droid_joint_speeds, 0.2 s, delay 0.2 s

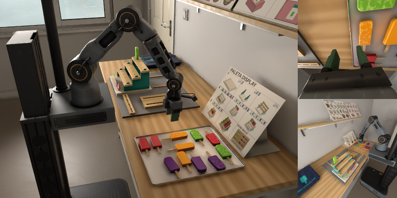R joints 19 39 112 10 32 148, 454 -120 102, -1 10 -99, 7 -99 -10, 48. Torso joints 579. Base. Camera 67 -1210 775, 21 87 -45, 97 -25 -1

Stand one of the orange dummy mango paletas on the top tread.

[0.31, 0.59, -0.96, -0.54, 0.64, 0.18, 0.49, 0.000, 0.000, 0.000, 0.00]
